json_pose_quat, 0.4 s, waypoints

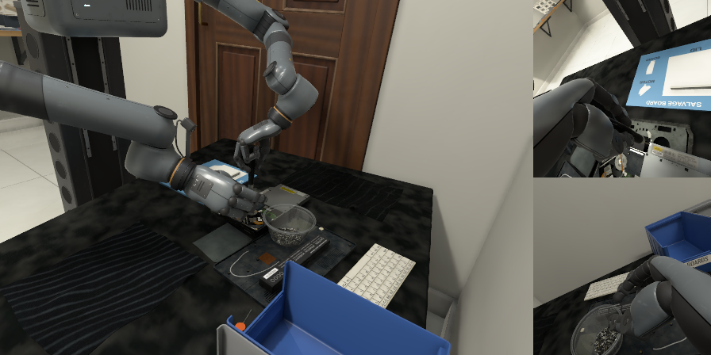R 546 -8 635, 30 81 -50, 94 -34 1, 9, tips 17 29 123, 25 64 125, 6 44 75, -13 40 67. L 412 153 613, 1 0 -100, 73 68 1, 8, tips 17 -34 123, 25 -58 124, 6 -59 124, -14 -43 56. Base. Camera 883 -468 960, -50 74 -44, 81 59 7
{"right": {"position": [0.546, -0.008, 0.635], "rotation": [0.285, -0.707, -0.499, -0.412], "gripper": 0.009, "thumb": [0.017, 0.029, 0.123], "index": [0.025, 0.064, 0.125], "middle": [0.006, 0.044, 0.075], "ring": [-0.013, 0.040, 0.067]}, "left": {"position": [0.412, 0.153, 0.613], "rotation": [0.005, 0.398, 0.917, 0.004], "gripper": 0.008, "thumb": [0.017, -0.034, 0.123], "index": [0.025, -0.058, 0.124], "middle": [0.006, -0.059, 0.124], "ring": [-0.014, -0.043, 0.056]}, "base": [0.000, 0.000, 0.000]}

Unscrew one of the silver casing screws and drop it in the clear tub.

{"right": {"gripper": 0.008, "middle": [0.006, 0.043, 0.075], "ring": [-0.013, 0.041, 0.067]}, "left": {"position": [0.412, 0.149, 0.613], "rotation": [0.004, -0.032, 0.999, 0.008], "gripper": 0.000, "thumb": [0.022, -0.071, 0.104], "index": [0.022, -0.038, 0.114], "middle": [0.006, -0.040, 0.113], "ring": [-0.013, -0.042, 0.057]}}
